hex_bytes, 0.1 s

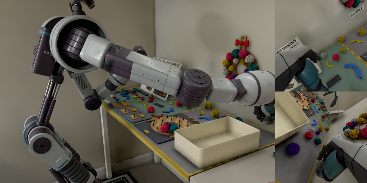R 623 539 1202, 33 93 16, -45 0 89, 23, tips 22 37 152, 34 80 154, 9 81 154. L 112 469 1675, 0 100 1, -89 0 -45, 119, tips 21 14 152, 30 -130 154, 6 -130 154. Base. Camera 620, -1 29 96, 100 5 0

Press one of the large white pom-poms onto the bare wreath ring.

81B88C72D8097FF80AEDA800800800800800800800800800800800800800800800000800800800800800800800800800800800800
